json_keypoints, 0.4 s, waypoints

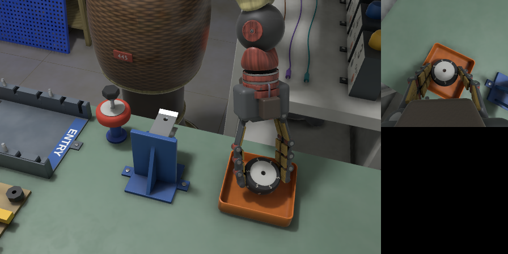R 524 476 55, 36 25 -90, 57 -82 0, 73. Camera 1018 484 646, -67 -22 -71, -34 94 4
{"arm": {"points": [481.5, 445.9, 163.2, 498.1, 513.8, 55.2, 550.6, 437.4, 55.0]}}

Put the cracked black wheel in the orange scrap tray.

{"arm": {"points": [481.2, 445.0, 143.2, 494.7, 517.7, 35.4, 553.5, 432.1, 35.0]}}
